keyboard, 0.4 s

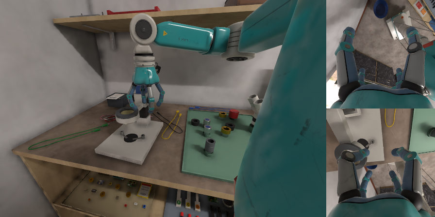R -55 156 381, 0 100 2, 38 2 -93, 68, tips 0 -40 123, 40 0 123, 0 41 123, -40 0 123. L -420 -144 -153, 4 100 -3, 36 2 93, 126, tips 0 73 123, 73 0 123, 0 -73 123, -73 0 123. Base. Head -53 24. Camera 342, 0 41 91, 100 0 0

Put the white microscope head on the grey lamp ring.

R> d108 r15 s5 q12 x24 thumb 0 8 -1 index -7 0 -1 middle 0 -7 -1 ring 7 0 -1
